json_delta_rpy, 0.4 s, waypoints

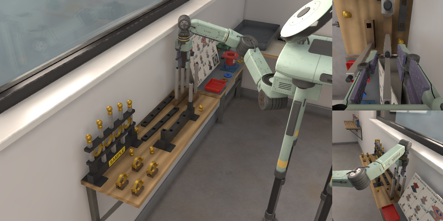R 771 -136 227, 0 0 -100, 100 1 0, 36. Base. Camera 5 1522 1096, 39 -74 -55, -88 -47 0

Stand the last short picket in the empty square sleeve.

{"arm": {"position": {"x": -0.3, "y": 1.0, "z": -37.9}, "rotation": {"roll": 0.1, "pitch": 0.0, "yaw": 0.0}}}
